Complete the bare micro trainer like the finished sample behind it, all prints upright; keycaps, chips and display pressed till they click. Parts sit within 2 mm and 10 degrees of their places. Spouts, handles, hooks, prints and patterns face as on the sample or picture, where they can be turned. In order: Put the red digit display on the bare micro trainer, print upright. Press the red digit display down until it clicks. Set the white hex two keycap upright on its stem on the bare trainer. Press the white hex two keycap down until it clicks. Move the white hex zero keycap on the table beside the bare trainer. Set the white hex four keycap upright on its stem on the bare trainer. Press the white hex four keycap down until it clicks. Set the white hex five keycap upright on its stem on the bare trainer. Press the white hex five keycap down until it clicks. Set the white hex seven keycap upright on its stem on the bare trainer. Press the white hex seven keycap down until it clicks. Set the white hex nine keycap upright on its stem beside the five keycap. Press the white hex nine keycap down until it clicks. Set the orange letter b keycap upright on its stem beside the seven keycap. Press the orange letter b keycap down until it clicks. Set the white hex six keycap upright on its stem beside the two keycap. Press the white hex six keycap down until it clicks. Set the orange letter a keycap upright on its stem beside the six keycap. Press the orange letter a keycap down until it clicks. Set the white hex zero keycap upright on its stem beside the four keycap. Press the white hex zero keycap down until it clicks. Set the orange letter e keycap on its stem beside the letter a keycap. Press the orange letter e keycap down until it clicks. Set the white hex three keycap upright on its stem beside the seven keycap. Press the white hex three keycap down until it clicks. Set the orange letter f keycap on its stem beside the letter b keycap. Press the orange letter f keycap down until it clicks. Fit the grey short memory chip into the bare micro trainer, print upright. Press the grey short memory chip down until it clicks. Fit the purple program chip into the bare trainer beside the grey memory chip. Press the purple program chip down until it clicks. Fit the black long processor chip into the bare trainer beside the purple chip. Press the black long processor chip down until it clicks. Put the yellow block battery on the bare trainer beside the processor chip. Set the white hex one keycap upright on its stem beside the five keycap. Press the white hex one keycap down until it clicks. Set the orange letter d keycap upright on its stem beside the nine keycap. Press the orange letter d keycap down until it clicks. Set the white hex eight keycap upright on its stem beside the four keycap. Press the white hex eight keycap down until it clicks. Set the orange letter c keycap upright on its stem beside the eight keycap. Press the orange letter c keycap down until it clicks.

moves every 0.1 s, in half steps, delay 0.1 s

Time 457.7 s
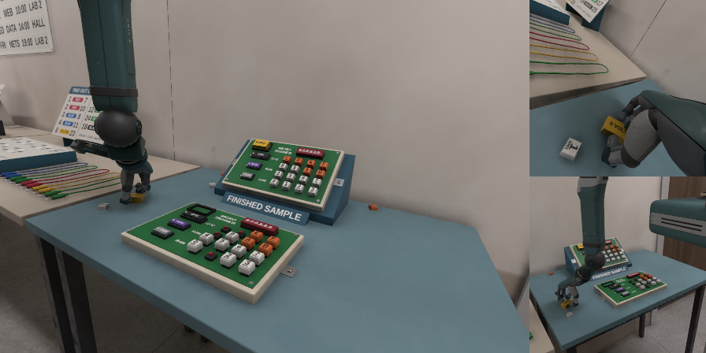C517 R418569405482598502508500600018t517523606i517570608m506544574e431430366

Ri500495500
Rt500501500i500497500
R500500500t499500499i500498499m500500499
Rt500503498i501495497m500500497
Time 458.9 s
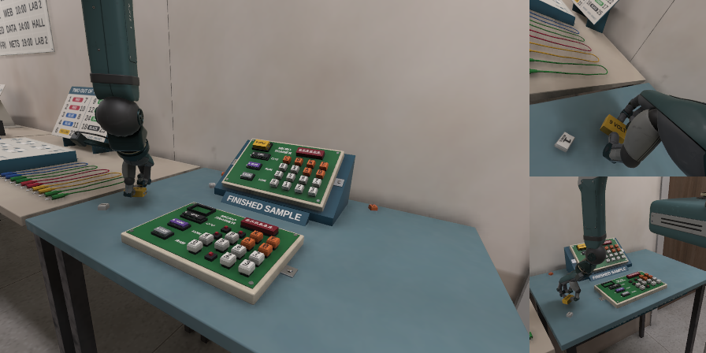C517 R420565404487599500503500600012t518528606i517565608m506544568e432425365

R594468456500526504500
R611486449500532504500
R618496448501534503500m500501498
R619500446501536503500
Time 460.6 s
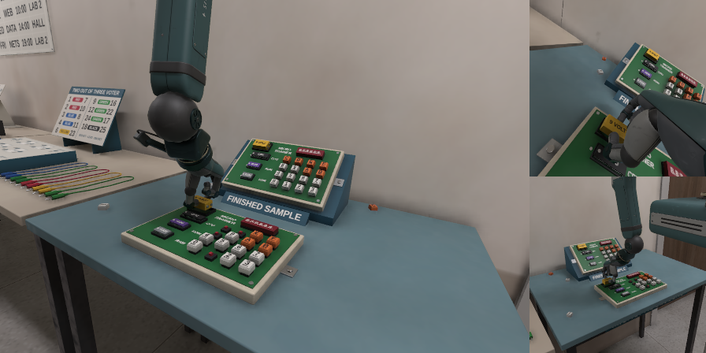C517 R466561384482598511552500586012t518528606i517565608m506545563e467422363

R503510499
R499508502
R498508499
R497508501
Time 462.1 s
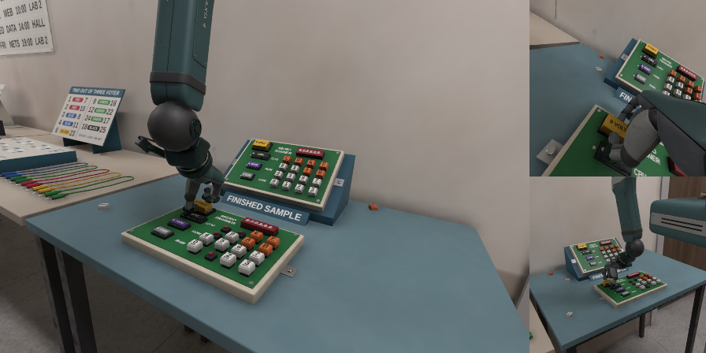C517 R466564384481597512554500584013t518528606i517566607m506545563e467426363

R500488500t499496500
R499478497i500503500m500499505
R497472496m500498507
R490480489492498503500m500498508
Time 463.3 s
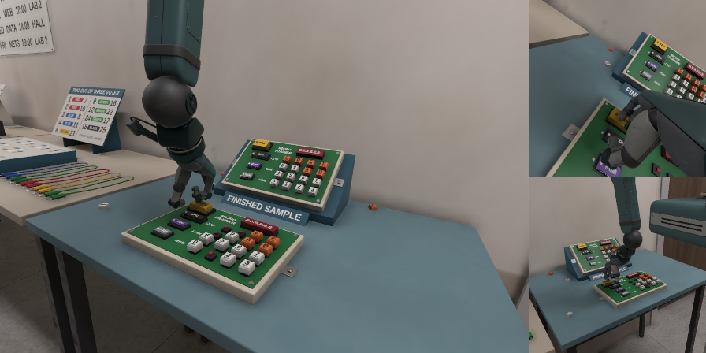C517 R461559377477597497551515585021t517522606i517572608m506544574e464417362

R498520499
R499524497
R497528496i499502503
Ri498504505
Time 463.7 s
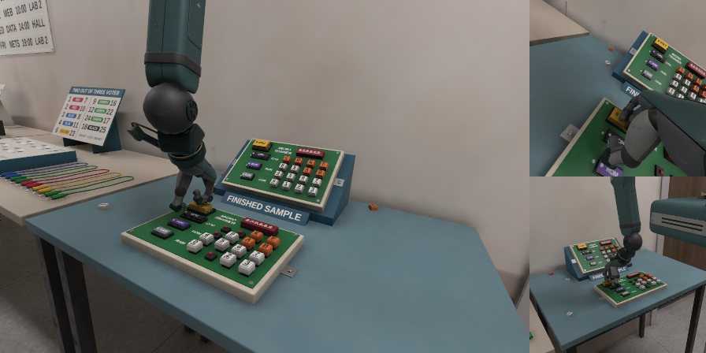C517 R461562378477597499551513585019t517522606i518569604m506544574e465420363

R495526493i498505506
Ri497507507
Ri497508508
Ri496509508
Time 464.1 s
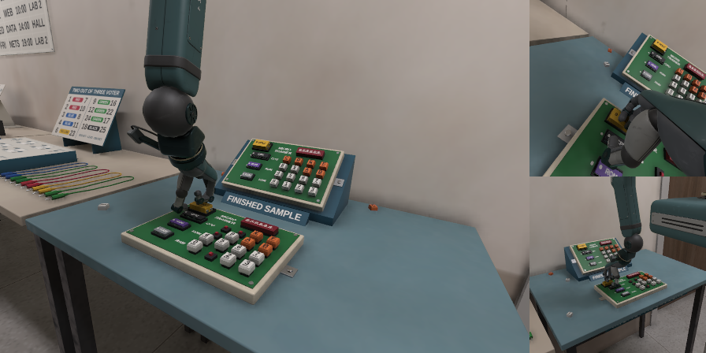C517 R462562379478598500551511586018t517522606i518567603m506544574e465421363

Ri496511509
R493522492i495512509
R493508492i495513509
R492492494i495514509
R491482496i495513507
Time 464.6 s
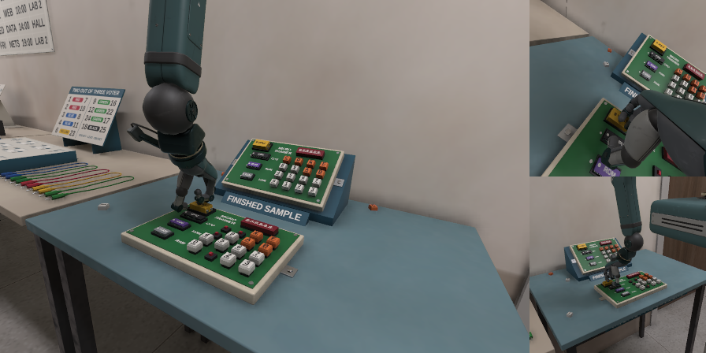C517 R462561378478598499551512585019t516522606i517569608m506544574e465420363

R493478501i496511504
R495476502
R497476501i501495496
R498484499i502491494
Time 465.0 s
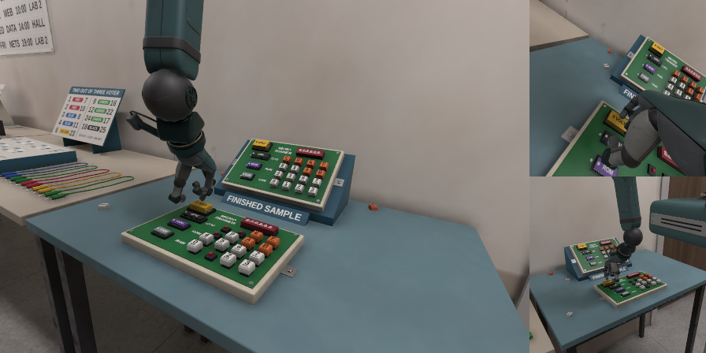C517 R461556378477597497551514585026t517522606i515581614m506544574e464414361

Ri502491495
hold
hold
hold
Rt501499503i499503505
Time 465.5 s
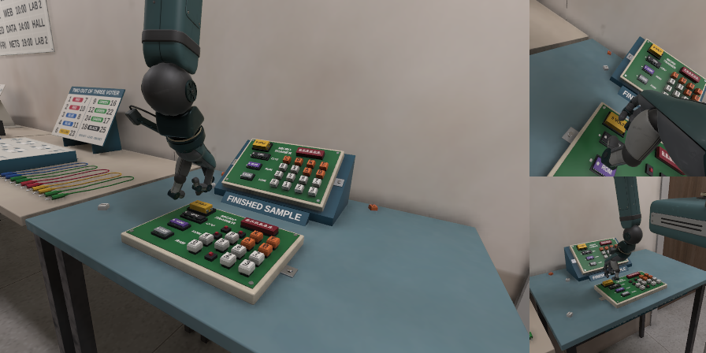C517 R461555378477597497551515585021t517522606i517572608m506544574e464412361

Rt501490513i498514514
Rt500478518i498526516
Rt499470513i500529509
Rt500475505i501518502
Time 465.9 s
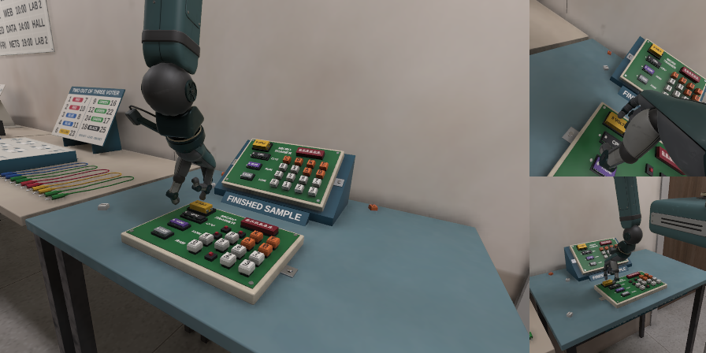C517 R461555378477597497551515585046t517507622i514593624m506544574e464412361

Rt499487500i501508499
Rt498494499
hold
R500498500t499505501i500495502
R495486502500498500500t500511501i500488502
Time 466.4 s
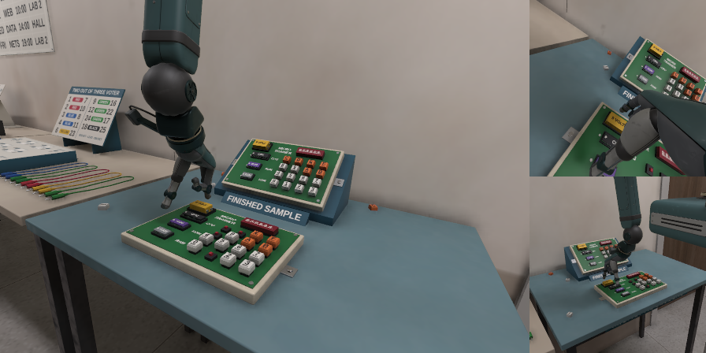C517 R461555378477597497551515585072t515488623i515606624m506544574e464412361

R485474508500494500500t500515501
R457472521502482496500t500513500i500488500
R423478536505468494500t500511500i500490500
R392488550508456493500t500512500i500490500
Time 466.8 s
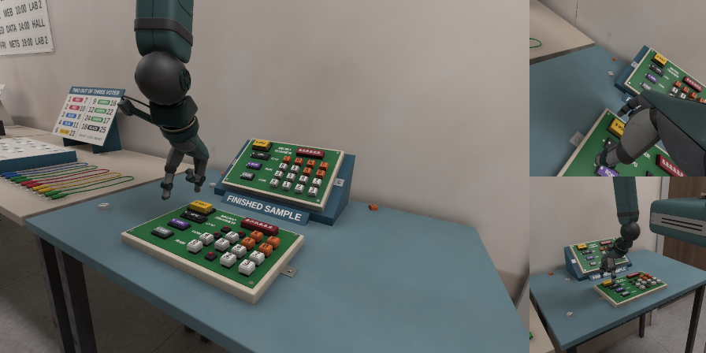C517 R455550380478598496544513589048t515504624i515591626m506544574e460408360

R372496559511450492500t500514500i500489500
R363500563511448490500t500512500i500490500
R364502561512452493500t500510500i500489500
R379514553510460494500t500508500i500489500
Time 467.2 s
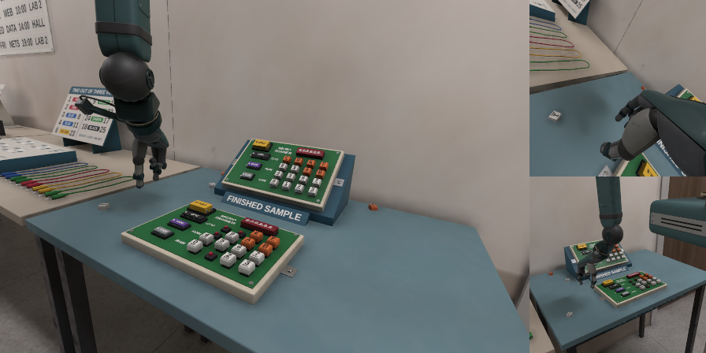C517 R431549392487599497511505599027t515519625i515578626m506544574e441408362

R400528543509470495500t500501499i500496499
R433534528505482498500t500501500i500495500
R462532515502492501500t500501499i500496499
R484520506t500507499i500491498m500500498
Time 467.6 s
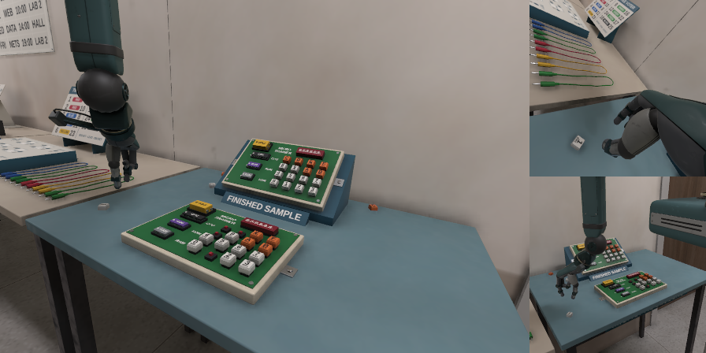C517 R414555400490599499493500600019t515522624i515570626m506544574e428414362

R493508501t500501500i500498500m499500500
Rt500504500i500496500m500500499
Rt500499501i500503501m500500501
Rt500503500i500498500 B499500500
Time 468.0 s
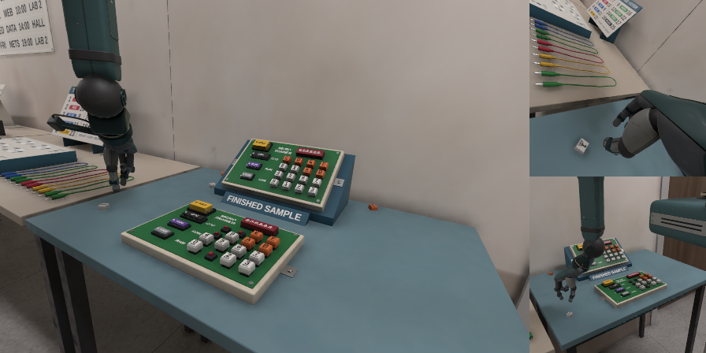C517 R412556401489599499492500600013t515526624i516565625m506543573e426417363

Rt500499500i500503500 B491500500
Rt500499500 B479500500
B471500500
B475500500
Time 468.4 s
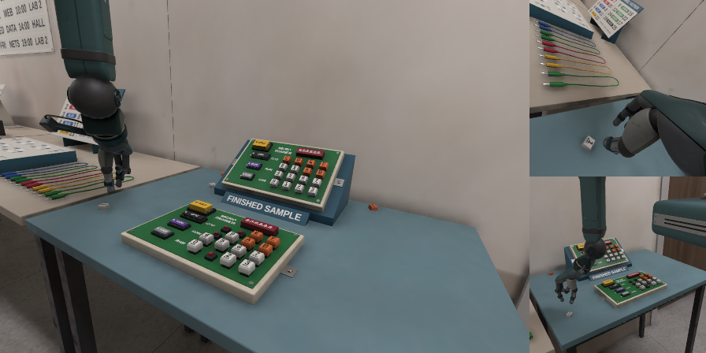C517 R410557397489599499492501600014t515526624i516567625m506543574e424417360

hold
R505504504500500500500
hold
R500500500
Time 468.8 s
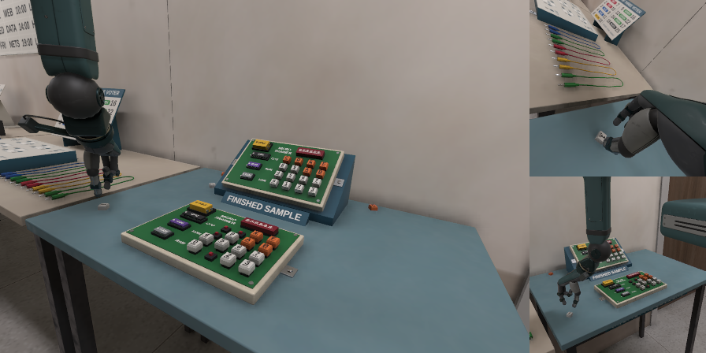C517 R407557393489599499492500600015t515526624i516567625m506543574e421417354

hold
hold
hold
hold
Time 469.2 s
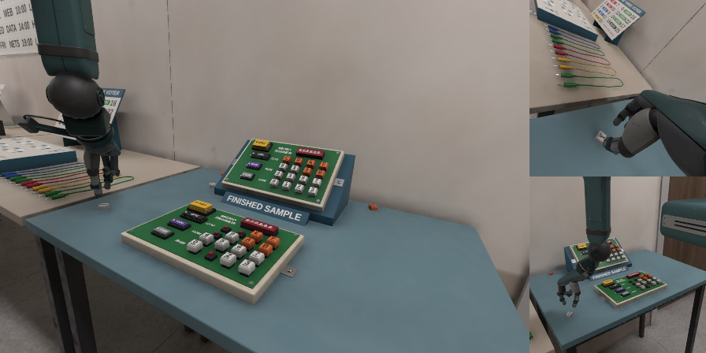C517 R407556392489599499492500600015t515526624i516567625m506543574e421417354

hold
hold
R500506500
R500512500
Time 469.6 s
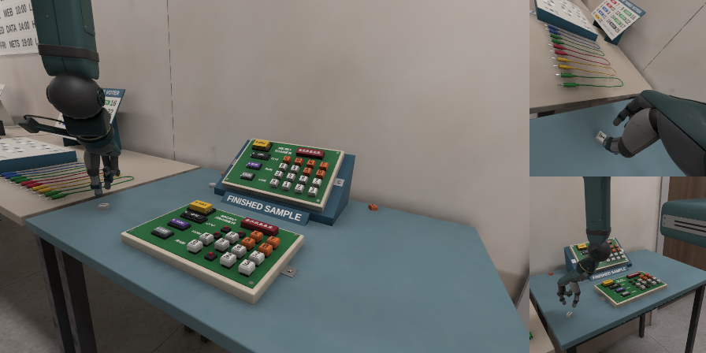C517 R407556392489599499492500600015t515526624i516567625m506543574e421417354

R500514500
R500512500
R500508500
hold
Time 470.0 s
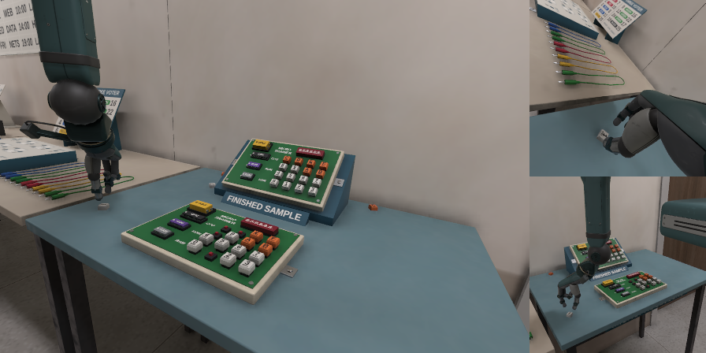C517 R407559392489599499492500600015t515526624i516567625m506543574e421419355

hold
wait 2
R500506500
R500512500
R498524499
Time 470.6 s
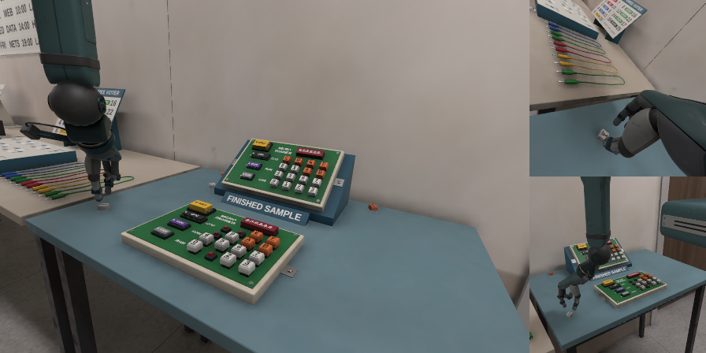C517 R407560392489599499492500600015t515526624i516567625m506543574e421420355

R498530499499502502500
R497526501
R497518501500500500500
R500508500
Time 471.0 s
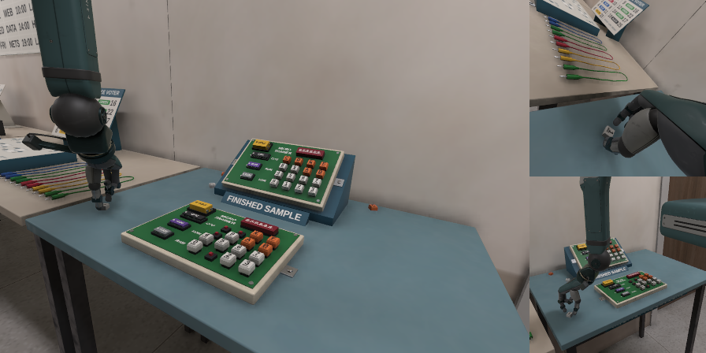C517 R407565392488599499493501600015t515526624i516567625m506543574e420425356

hold
hold
R500500500
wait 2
Rt500504500i500497500
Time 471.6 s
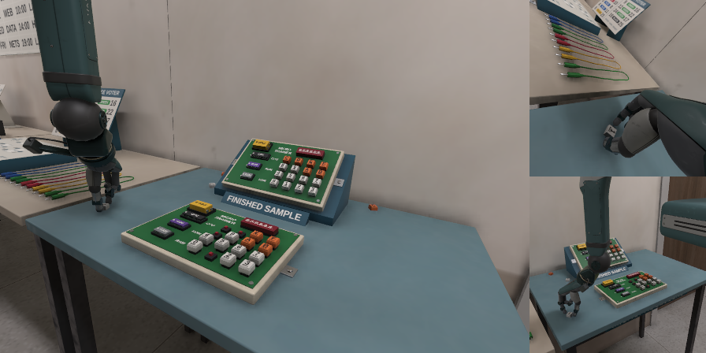C517 R407566392489599499493500600015t515526624i516567625m506543574e420426356

hold
Rt500504500i500497500
Rt500504500i500497500
R500500500503492495500i500497500
R498500499503482488500t500503500i500497500
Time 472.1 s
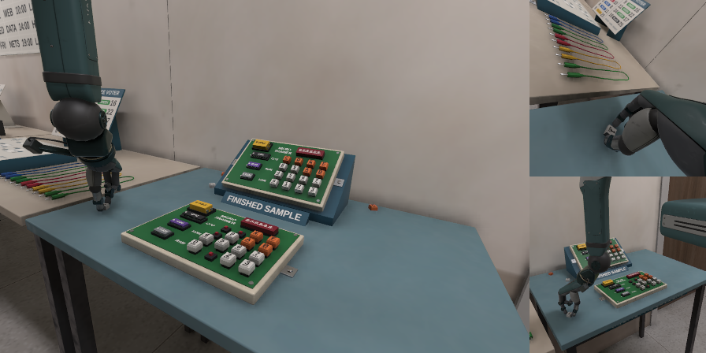C517 R407566392489599499493500600009t515530624i516565625m506543574e420426356

R496500500504468478500t500503500i500496500
R494500499507454468500t500499500i499500500
R493502497515438459500t499500500m500500499
R490502493523428451500
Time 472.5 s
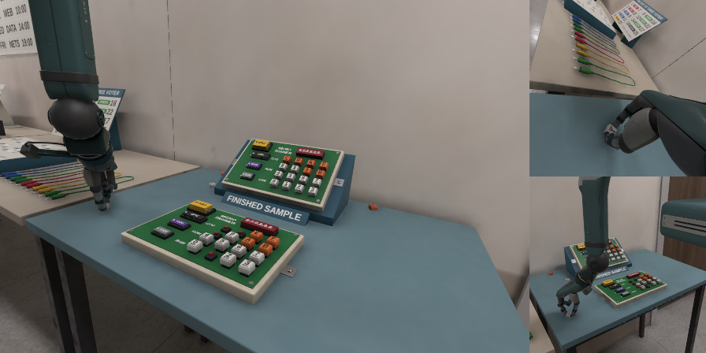C517 R406566393503600501472500596006t516532624i516562625m506543574e419426356

R492504489533426449500t500502500i500499500
R494504490539430450500m500500499
R496506489542442458500
R496506489541454466500
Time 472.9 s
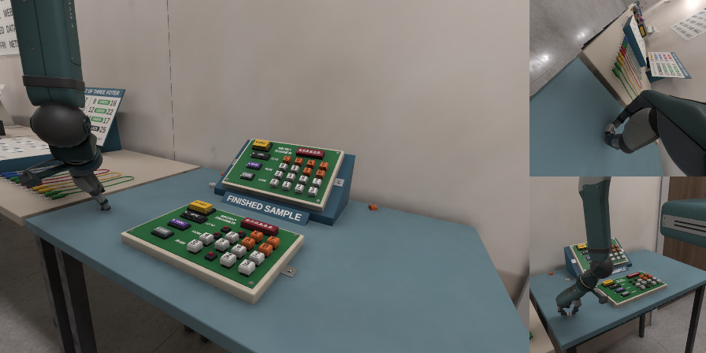C517 R406566392529591531429499570006t515532624i515562625m506544573e415429355

R497504492531470477500
R500502496522482486500
R501502498512492493500
hold
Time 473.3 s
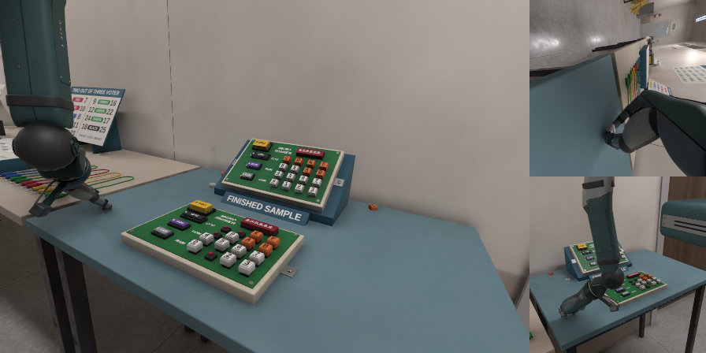C517 R406566392534575557414500551006t515532625i515562626m506544573e413436355

hold
R499498502491506505500t500501500
R500496504484512510500t500501500
R501494507473524520500t500499500i500501500
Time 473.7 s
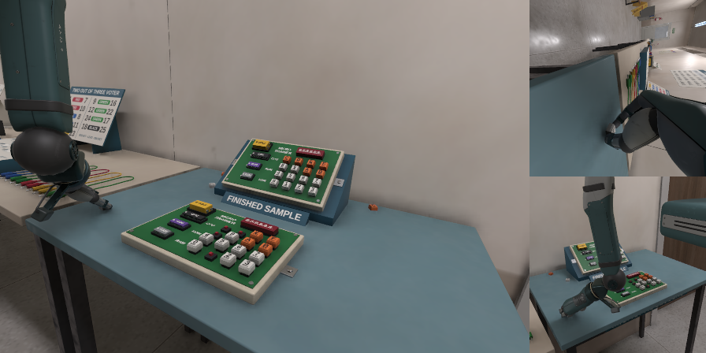C517 R406567392534574558414500551006t515532625i515562626m506544573e413437355

R503494508464538529500t500497500i500504500
R506494512456554541500t500494500i500506500
R507494512456570550500t500492500i500507500m500500501
R511496510461584559500
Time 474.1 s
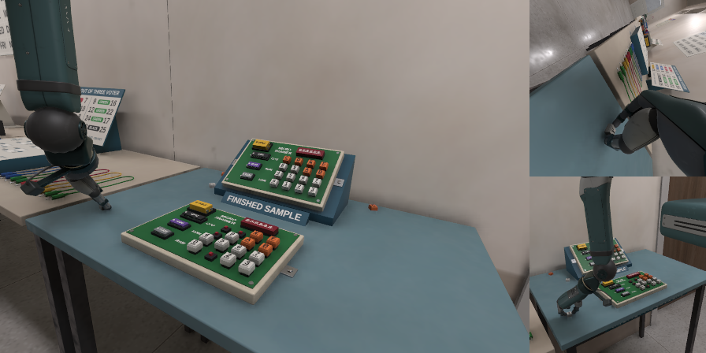C517 R406566392529591530429499571010t515530625i515565625m506544573e415429355

R511498505470592563500
R512498503481596568500m500500501
R513500500491594569500
R514504493502588570500
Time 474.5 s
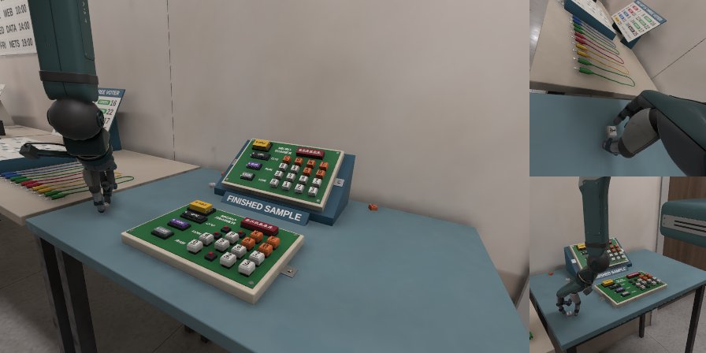C517 R406566393500600501477499597018t515524625i515570626m506544574e420426356

R512506493513578570500
R511508490519562562500
R509506491521544552500
R505506494518528537500
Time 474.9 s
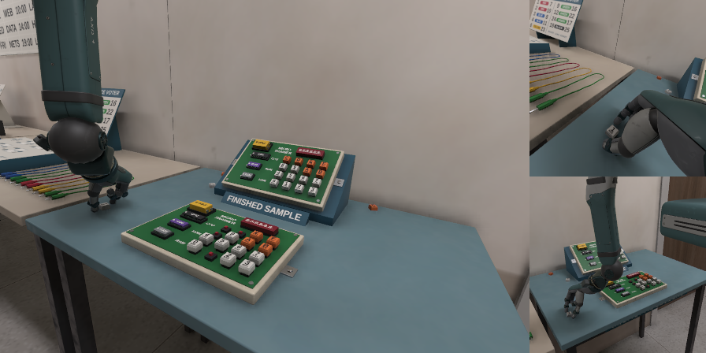C517 R407566392453586521540500592019t515524625i515570626m506544574e423435358

R504504497515518525500
R503502499507508512500
hold
hold
